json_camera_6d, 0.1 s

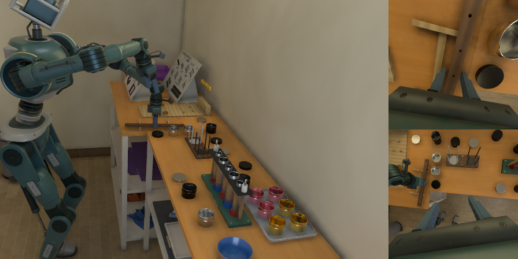R -190 -189 1608, 20 80 57, 56 38 -74, 70. L -218 -28 1956, -10 90 42, 19 43 -88, 36. Base. Camera 830, 9 -91 -41
{"right": {"position": [-0.190, -0.189, 1.608], "rotation": [0.806, -0.467, 0.364, 0.556, 0.385, -0.737], "gripper": 0.070}, "left": {"position": [-0.218, -0.028, 1.956], "rotation": [0.978, 0.006, 0.208, 0.185, 0.434, -0.881], "gripper": 0.036}, "base": [0.000, 0.000, 0.000]}

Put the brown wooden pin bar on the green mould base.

{"right": {"position": [-0.190, -0.189, 1.608], "rotation": [0.806, -0.467, 0.364, 0.556, 0.385, -0.737], "gripper": 0.070}, "left": {"position": [-0.218, -0.028, 1.956], "rotation": [0.978, 0.006, 0.208, 0.185, 0.434, -0.882], "gripper": 0.000}, "base": [0.000, 0.000, 0.000]}
